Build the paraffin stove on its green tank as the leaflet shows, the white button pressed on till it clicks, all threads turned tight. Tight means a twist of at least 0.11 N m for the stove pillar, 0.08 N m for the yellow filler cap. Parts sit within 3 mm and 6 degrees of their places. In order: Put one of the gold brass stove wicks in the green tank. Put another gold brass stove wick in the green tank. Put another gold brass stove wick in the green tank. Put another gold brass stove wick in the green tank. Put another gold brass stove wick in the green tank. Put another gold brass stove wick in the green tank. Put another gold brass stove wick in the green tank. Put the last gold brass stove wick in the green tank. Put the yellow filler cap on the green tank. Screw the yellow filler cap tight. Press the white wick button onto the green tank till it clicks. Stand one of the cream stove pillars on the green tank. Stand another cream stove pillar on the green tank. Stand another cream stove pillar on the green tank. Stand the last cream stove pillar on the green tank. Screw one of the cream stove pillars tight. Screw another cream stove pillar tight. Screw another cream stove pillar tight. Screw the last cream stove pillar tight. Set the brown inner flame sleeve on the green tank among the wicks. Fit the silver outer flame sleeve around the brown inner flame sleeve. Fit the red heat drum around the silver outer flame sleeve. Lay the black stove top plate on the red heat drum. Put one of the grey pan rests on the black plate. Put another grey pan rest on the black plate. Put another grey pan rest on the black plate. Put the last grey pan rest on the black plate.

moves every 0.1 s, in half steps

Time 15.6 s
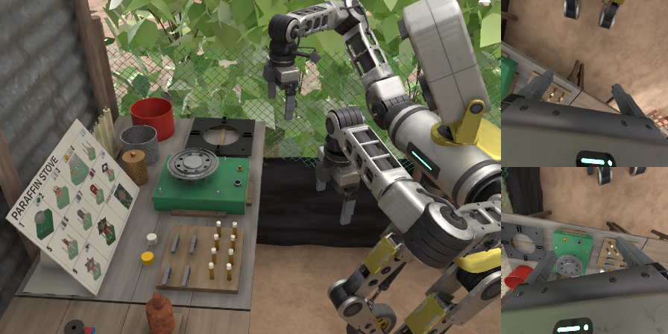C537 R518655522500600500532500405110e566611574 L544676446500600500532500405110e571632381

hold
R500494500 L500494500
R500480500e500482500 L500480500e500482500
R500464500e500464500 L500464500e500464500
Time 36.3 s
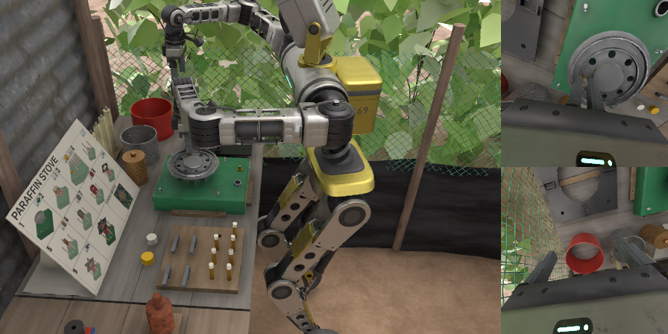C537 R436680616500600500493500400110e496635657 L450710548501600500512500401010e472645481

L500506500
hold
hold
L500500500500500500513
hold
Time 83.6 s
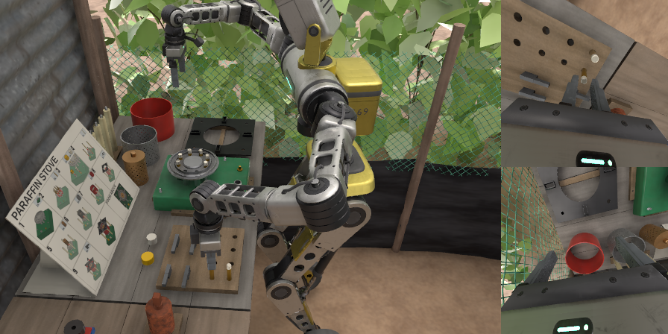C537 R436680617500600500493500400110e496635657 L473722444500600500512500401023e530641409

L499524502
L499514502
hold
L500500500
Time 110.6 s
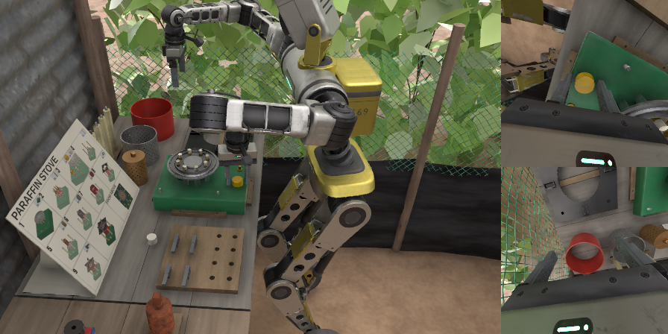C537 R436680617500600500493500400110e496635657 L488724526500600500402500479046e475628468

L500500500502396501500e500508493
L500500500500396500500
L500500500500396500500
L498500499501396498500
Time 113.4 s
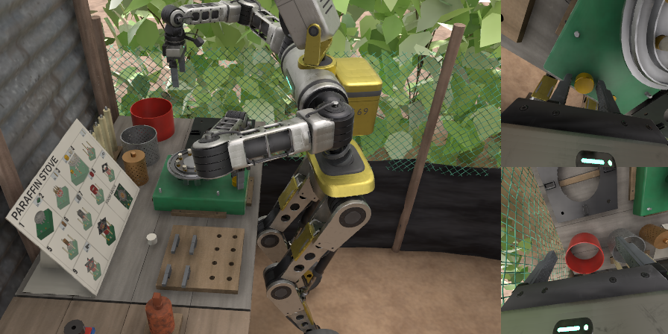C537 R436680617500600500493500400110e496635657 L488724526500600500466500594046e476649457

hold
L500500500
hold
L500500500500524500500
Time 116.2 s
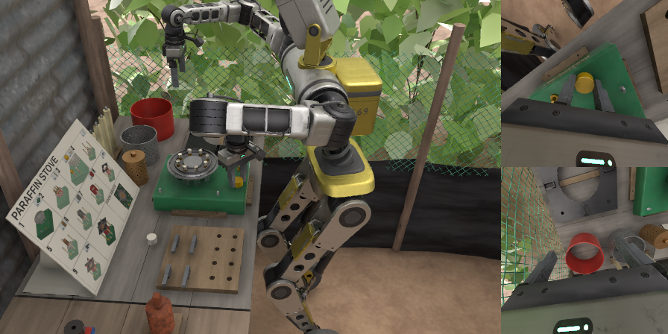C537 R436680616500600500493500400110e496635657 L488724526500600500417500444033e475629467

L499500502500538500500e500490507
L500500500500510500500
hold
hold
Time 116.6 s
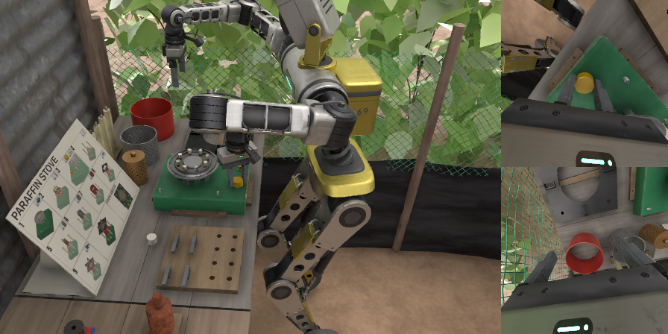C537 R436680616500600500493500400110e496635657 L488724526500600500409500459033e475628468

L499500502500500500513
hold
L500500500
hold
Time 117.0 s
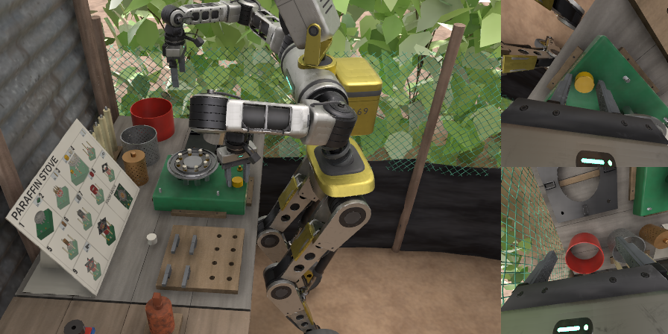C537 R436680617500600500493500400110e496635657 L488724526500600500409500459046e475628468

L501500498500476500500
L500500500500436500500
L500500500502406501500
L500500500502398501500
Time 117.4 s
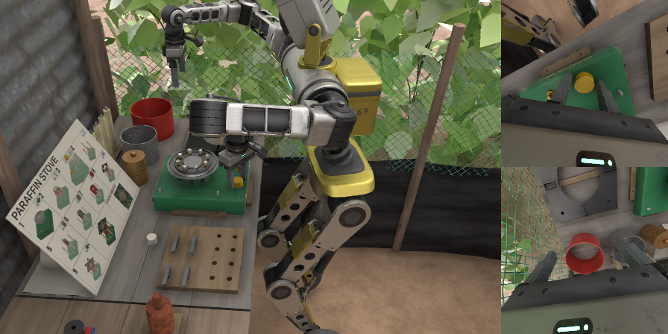C537 R436680617500600500493500400110e496635657 L488724526499600500440500420046e475630467

L500500500500398500500
L500500500500396500500e499508497
L500502500500396500500
L500500500500398500500
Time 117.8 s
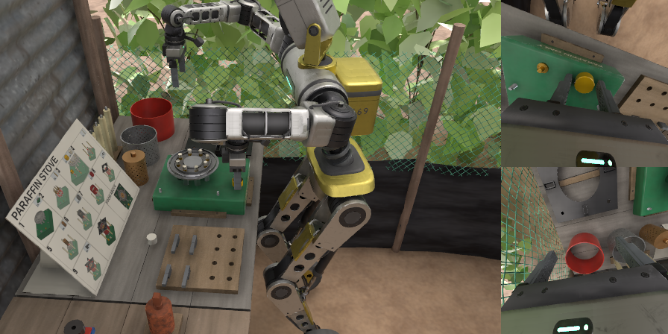C537 R436680617500600500493500400110e496635657 L488724526500600499512499401046e474632466

L500500500501396498500
L500500500500396500500
L500500500500396500500
L500500500502398501500e501510494
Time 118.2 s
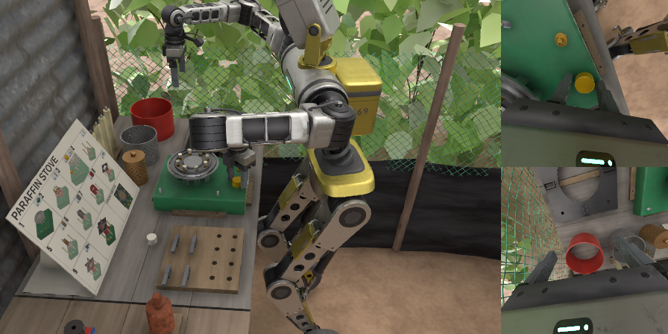C537 R436680617500600500493500400110e496635657 L488724526500600499572499430046e475637463

L500500500502398501500
L500500500500396500500
L500500500500396500500
L500500500500398500500
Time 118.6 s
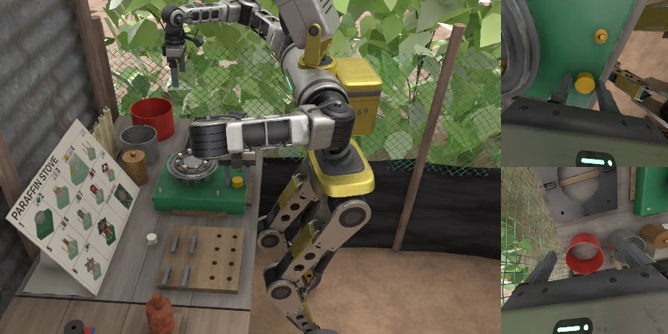C537 R436680616500600500493500400110e496635657 L488724526500600500600500510046e475640461

L500500500500398500500e501514494
L500502500500396500500
L500500500500396500500
L500500500500396500500e502518492
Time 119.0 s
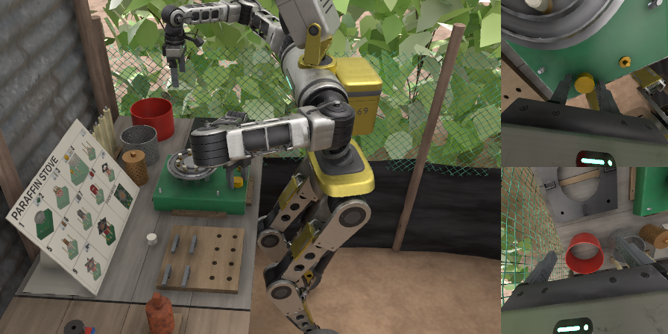C537 R436680616500600500493500400110e496635657 L488724526500600500565500576046e475644460

L500500500500396500500
L500500500500398500500
L500500500500398500500e502514492
L500500500500396500500
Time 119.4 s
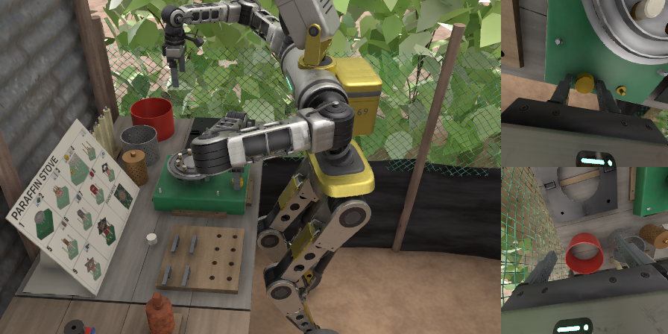C537 R436680616500600500493500400110e496635657 L488724526500600500493500600046e476647458

L500500500500420500500
L500500500500462500500
L502500501500490500500
hold
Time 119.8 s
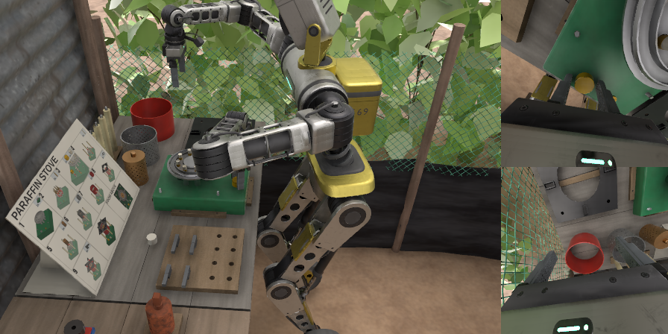C537 R436680617500600500493500400110e496635657 L488724526500600500466500594046e476650457

L500500500500500500482
hold
hold
hold
L500500500500524500500
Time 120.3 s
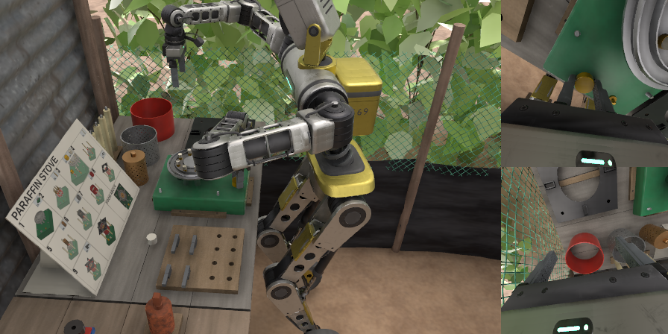C537 R436680617500600500493500400110e496635657 L488724526500600500466500594033e476650457

L500500500500564500500
L500500500500594500500
L500500500500602500500e496478507
L500500500500602500500
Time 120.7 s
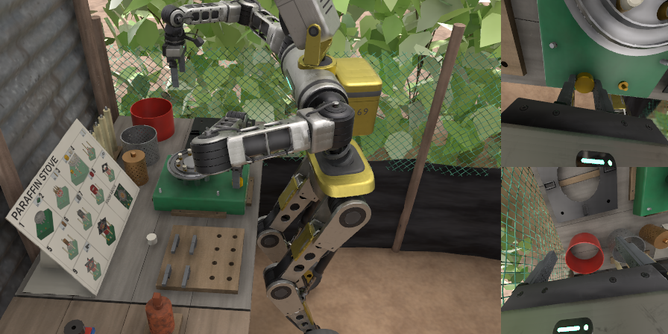C537 R436680616500600500493500400110e496635657 L488724526501600500516500599033e476646459

L500500500500604500500e495474511
L500500500500604500500
L500500500500604500500
L500500500500604500500
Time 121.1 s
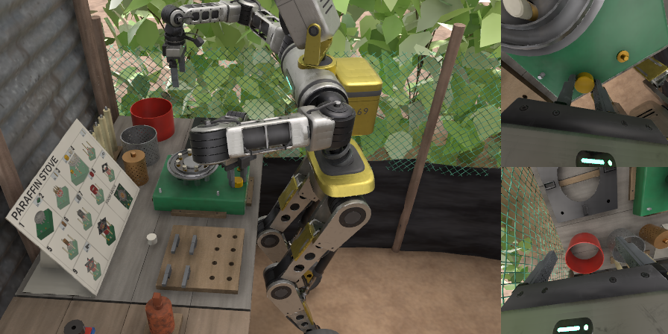C537 R436680616500600500493500400110e496635657 L488724526501600500586500551033e475642461

L500500500500602500500
L500500500500602500500e498482511
L500500500500604500500
L500500500500604500500
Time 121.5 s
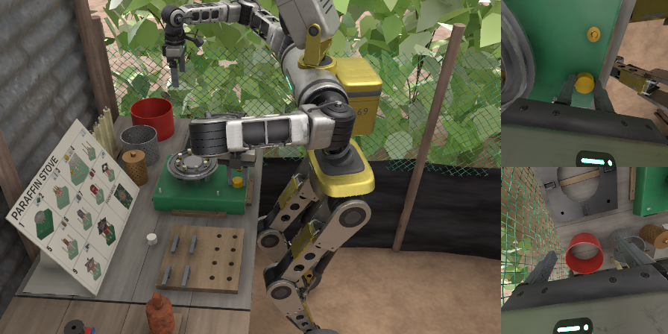C537 R436680616500600500493500400110e496635657 L488724526500600500597500477033e475639462

L500500500500604500500e499480513
L500500500500604500500
L500500500500602500500
L500500500500602500500
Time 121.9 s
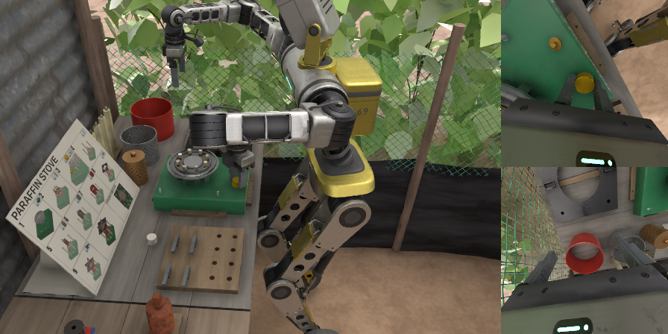C537 R436680617500600500493500400110e496635657 L488725526500600500554500416033e475635464

L500500500500604500500
L500500500500604500500e500482512
L500500500500604500500
L500500500500602500500
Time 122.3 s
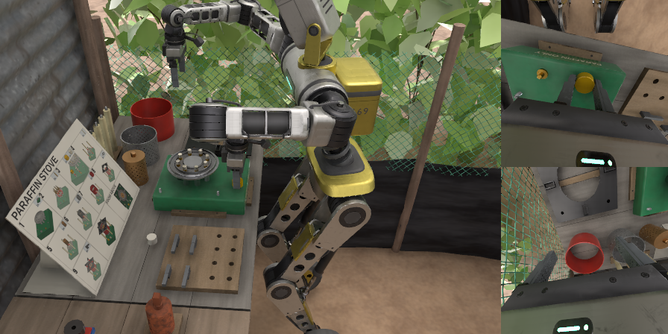C537 R436680616500600500493500400110e496635657 L488725526500600500489500401033e474632466

L500500500500602500500
L500500500500604500500
L500500500500606500500e501484510
L500500500500582500500
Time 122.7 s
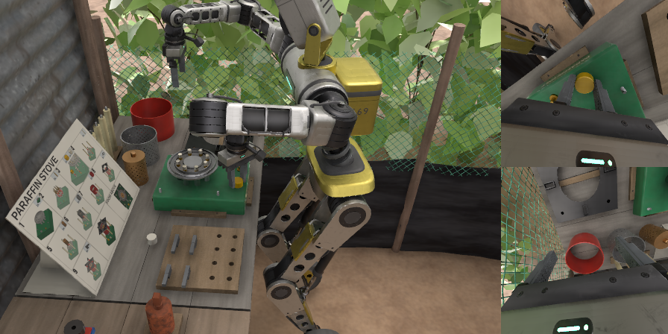C537 R436680616500600500493500400110e496635657 L488725526500600500417500444033e475629468

L500500500500540500500
hold
hold
L500500500499502502513
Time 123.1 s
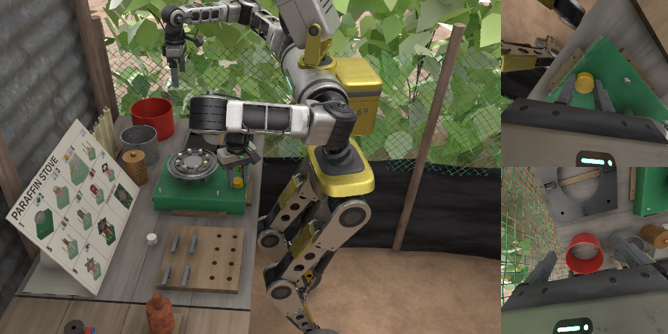C537 R436680617500600500493500400110e496635657 L488725526500600500409500458033e475629468

hold
L500500500500502500500
hold
hold
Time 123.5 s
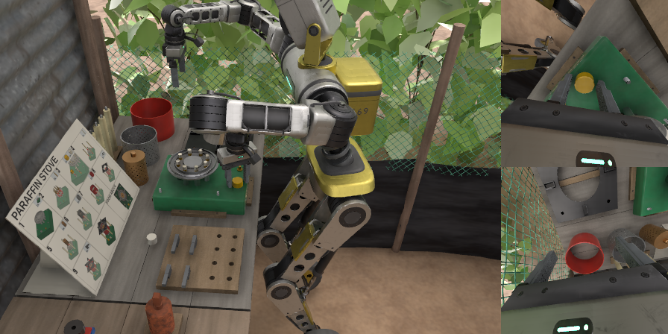C537 R436680616500600500493500400110e496635657 L488725526500600500409500459046e475628468

hold
L500484500
L497466498
L482462487500494500500
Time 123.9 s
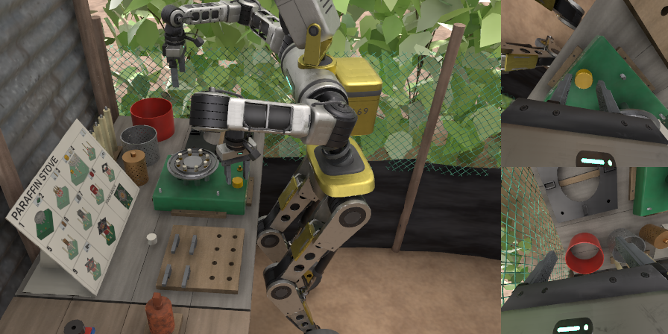C537 R436680617500600500493500400110e496635657 L487720526500600500409500459046e475626467

L466470472500486500500
L441482454500476500500
L423494441500470500500
L414502433500466500500e523502444
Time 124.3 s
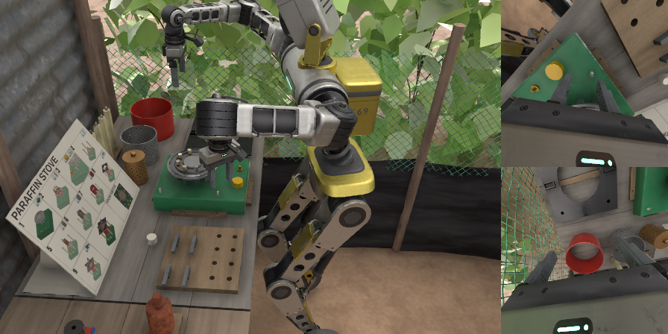C537 R436680616500600500493500400110e496635657 L474717515500600500418500442046e480624456

L414508433500464500500e520506452
L414512433500464500500e516512463
L414516433500466500500e512524465
L414516433499466502500e510542464
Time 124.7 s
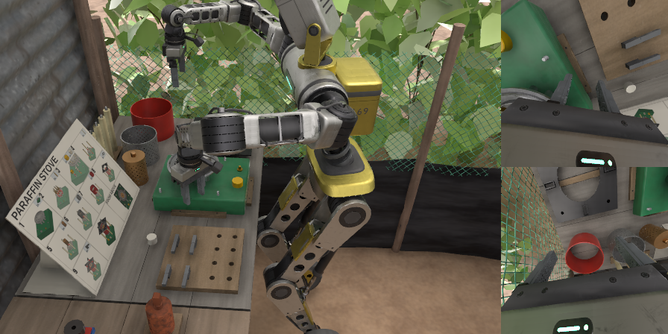C537 R436680617500600500493500400110e496635657 L455720501500600500436500423046e483627446

L414518433499466502500
L414520433500466500500
L415520436500466500500
L423524441500468500500
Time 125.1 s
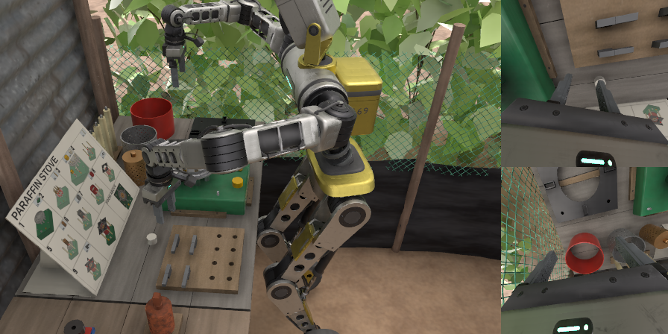C537 R436680617500600500493500400110e496635657 L436724487501600500458501409046e484635443

L434526450499474502500
L455526466499482502500
L475524483499490502500
L490514494
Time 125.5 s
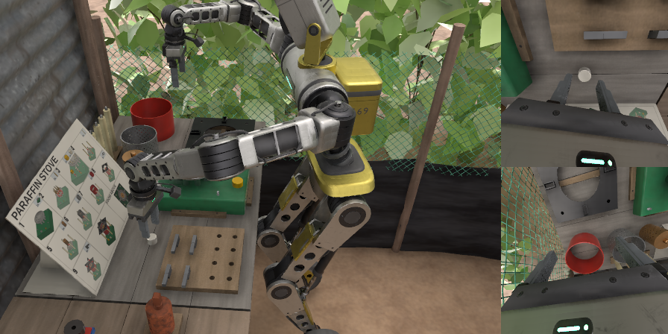C537 R436680616500600500493500400110e496635657 L428729480500600500469500405046e482641445

L497504498
hold
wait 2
L500520500
L499542502
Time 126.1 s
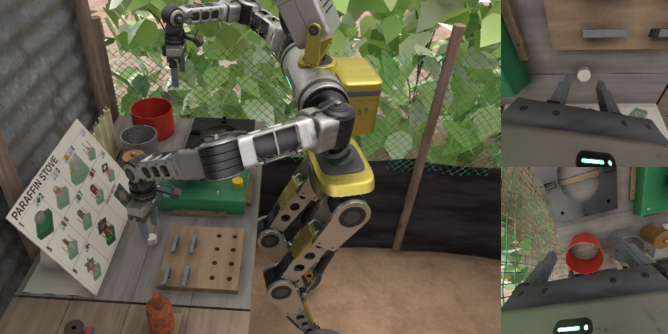C537 R436680617500600500493500400110e496635657 L428731480500600500469500405046e482642445

L499548502
L499538502
L500522500
hold
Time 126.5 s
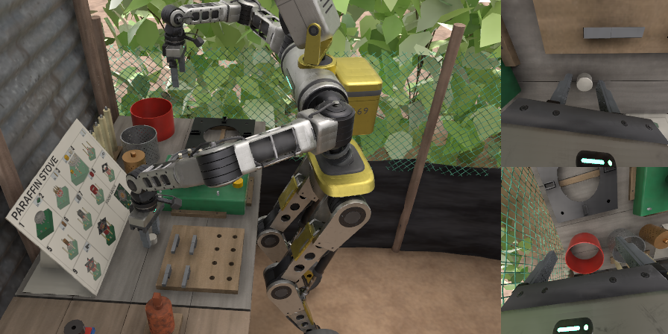C537 R436680616500600500493500400110e496635657 L428739480500600500469500405046e481647448

hold
L500500500501498498474
hold
L500500500500500500500
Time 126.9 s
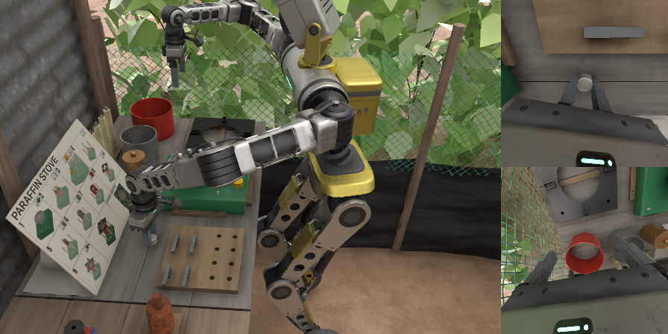C537 R436680616500600500493500400110e496635657 L428739480500600500470500405026e481648448

hold
hold
hold
L500476500
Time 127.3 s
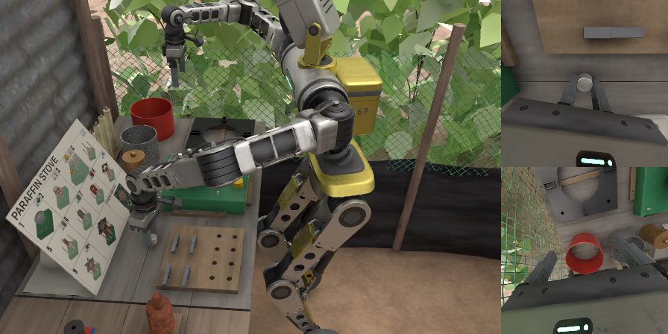C537 R436680616500600500493500400110e496635657 L428739480500600500470500405026e481648448

L502450504e504462490
L512424515
L525412525
L537412539
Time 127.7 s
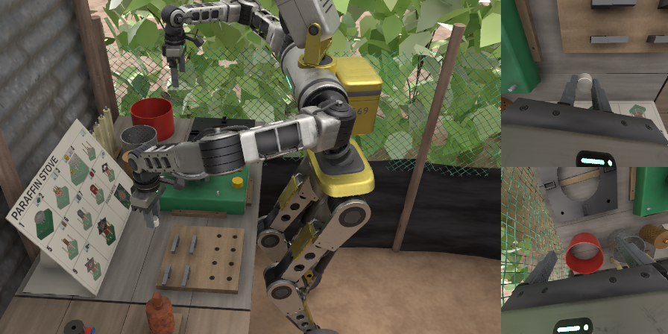C537 R436680616500600500493500400110e496635657 L431722484500600500470500405026e482637445

L549422554
L561436565
L568450570e504454512
L572464574e499460521
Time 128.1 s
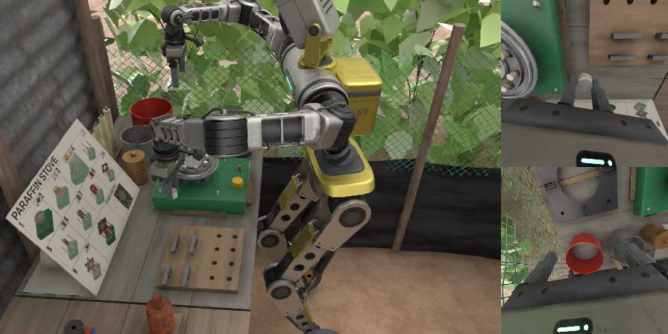C537 R436681617500600500493500400110e496635657 L445709498500600500470500405026e484626444

L572472577e494466529
L573478580
L575484581
L575490581
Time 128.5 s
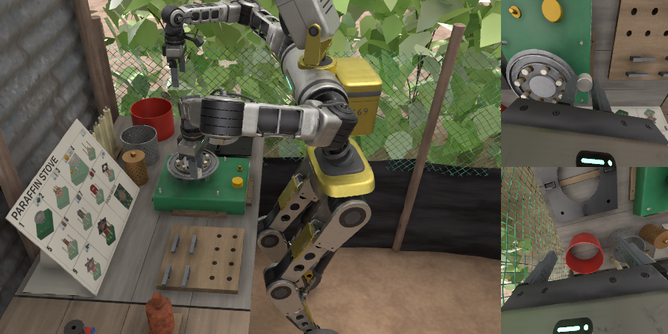C537 R436680616500600500493500400110e496635657 L459705513500600500470500405026e482620452

L576494579
L576498579
L576502579e482486576
L575512581
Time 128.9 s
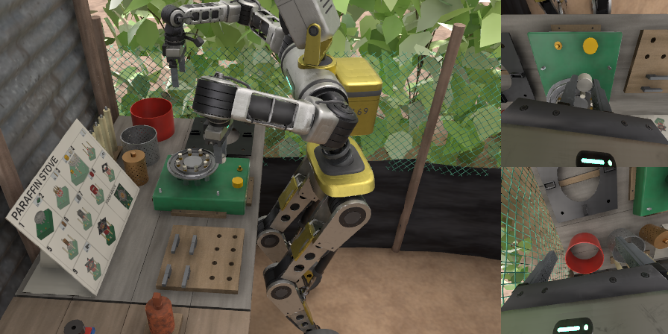C537 R436680616500600500493500400110e496635657 L478705533500600500470500405026e478617466

L571522576
L557536561
L539544543
L521546523
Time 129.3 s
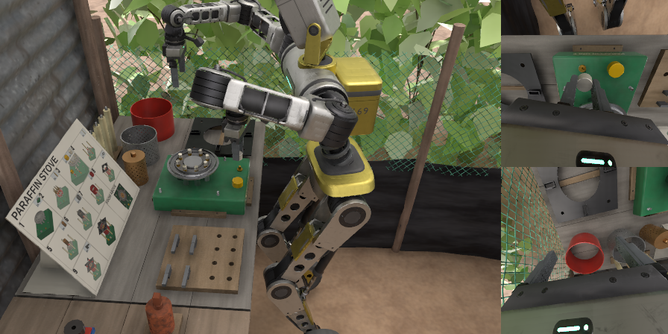C537 R436680617500600500493500400110e496635657 L489713544500600500470500405026e475620483

L508538510
L502522501
hold
hold
hold
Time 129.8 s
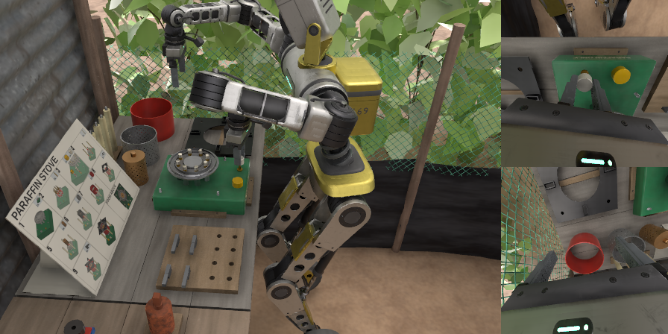C537 R436680616500600500493500400110e496635657 L489717545500600500470500405026e475623485

hold
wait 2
L500512500
L500522500
L502524501
